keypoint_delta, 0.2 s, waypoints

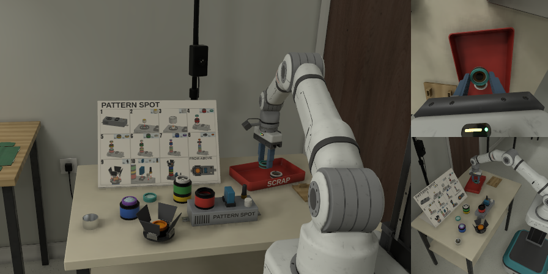R 235 593 1399, 0 100 1, -44 -1 90, 43. Base. Camera 666, 1 34 94, 100 -4 0

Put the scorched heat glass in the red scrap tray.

R497528500499500503503500495 B500500500
